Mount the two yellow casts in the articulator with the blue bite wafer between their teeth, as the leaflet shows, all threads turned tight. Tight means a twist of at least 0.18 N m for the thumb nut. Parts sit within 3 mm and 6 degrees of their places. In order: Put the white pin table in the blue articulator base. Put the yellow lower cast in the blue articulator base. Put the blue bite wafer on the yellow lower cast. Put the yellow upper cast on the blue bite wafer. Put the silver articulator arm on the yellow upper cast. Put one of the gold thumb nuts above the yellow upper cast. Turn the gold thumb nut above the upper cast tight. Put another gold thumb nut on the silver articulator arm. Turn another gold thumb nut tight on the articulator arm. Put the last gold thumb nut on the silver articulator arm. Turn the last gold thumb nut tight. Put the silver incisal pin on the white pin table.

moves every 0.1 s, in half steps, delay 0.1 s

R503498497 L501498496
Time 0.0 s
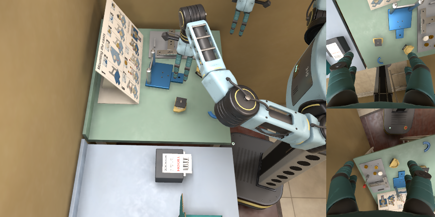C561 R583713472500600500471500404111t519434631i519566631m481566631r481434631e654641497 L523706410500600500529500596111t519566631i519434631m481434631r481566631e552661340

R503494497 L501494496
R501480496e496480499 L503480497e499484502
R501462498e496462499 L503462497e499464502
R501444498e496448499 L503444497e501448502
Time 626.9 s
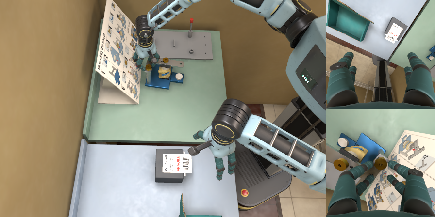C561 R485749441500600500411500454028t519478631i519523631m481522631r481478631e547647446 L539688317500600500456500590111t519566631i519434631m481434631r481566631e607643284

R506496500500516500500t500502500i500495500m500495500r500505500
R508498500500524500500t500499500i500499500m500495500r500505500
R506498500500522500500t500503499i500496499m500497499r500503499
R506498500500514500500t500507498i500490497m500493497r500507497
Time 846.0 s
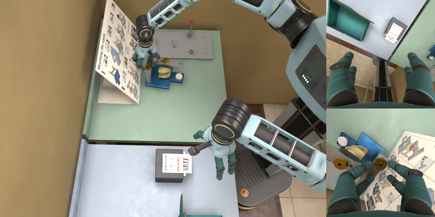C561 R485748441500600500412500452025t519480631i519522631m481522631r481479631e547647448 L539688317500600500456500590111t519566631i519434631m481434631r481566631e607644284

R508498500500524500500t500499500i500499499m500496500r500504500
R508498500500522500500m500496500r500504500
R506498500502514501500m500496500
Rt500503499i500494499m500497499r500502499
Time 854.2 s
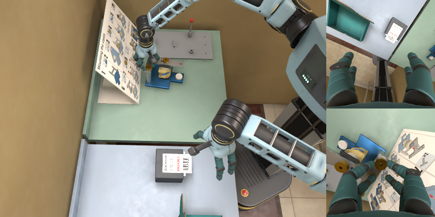C561 R486748441500600500408500461023t519481631i519521632m481518631r481482631e547647448 L539688317500600500456500590111t519566631i519434631m481434631r481566631e607643284

Rt500508496i500482493m500487494r500514494
Rt500510496i500482493m500486494r500514494
Rt500511496i500482493m500489496r500511496
Rm500494498r500506498
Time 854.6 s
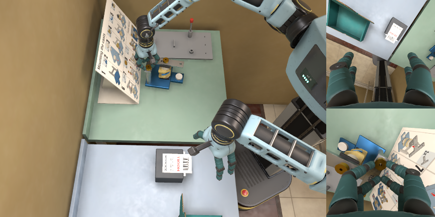C561 R486749441500600500407500463020t519482630i519518631m481506627r481494627e547647448 L538688317500600500456500590111t519566631i519434631m481434631r481566631e607643284

hold
Rt500508498i500487496m500496499r500503499
R504496499500498500500t500503499i500495498m500499499r500501499
R504496499500496500500t500499500i500501500m500501500r500499500
R502496499500490500500t500497500i500503500m500503500r500497500
R501496498500484500500t500495500i500505500m500505500r500495500
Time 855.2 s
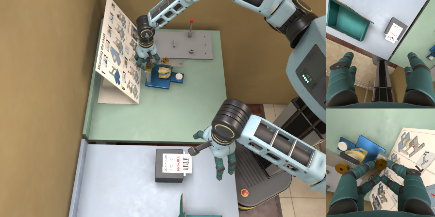C561 R486748441500600500408500461023t519480631i519521631m481508628r481493627e547647448 L538688317500600500456500590111t519566631i519434631m481434631r481566631e608643284

R501498498500480500500t500494500i500505500m500511502r500489502
R501498498500480500500t500497500i500503500m500512503r500487503
Ri500501500m500511503r500489503
Rr500492502
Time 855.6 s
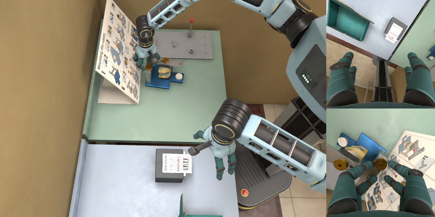C561 R485749441500600500412500452032t519476631i519524631m481517629r481483629e547647448 L539688317500600500456500590111t519566631i519434631m481434631r481566631e607643284

Rm500505501
hold
hold
R504498499500502500500t500510501i500494500m500496501r500504501
R504498499500506500500m500496500
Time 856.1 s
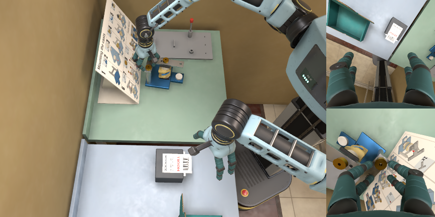C561 R485748441500600500413500451030t519477631i519524631m481523631r481477631e547647448 L539688317500600500456500590111t519566631i519434631m481434631r481566631e607643284

R506498500500516500500t500505500m500495500r500504500
R506498500499524502500t500500499i500499500m500495500r500505500
R506498500499522502500t500499499m500495500r500505500
R506498500500514500500t500506498i500494498m500496498r500505498
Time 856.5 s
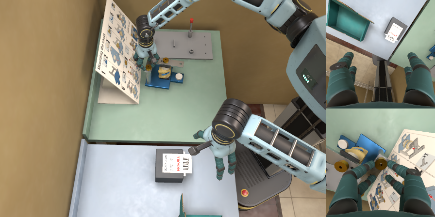C561 R486749441500600500408499461024t519481631i519521632m481517631r481483631e547647448 L539688317500600500456500590111t519566631i519434631m481434631r481566631e607643284

Rt500511497i500488496m500492496r500509496
Rt500514495i500482493m500487494r500514494
hold
Rt500512496i500482493r500508497
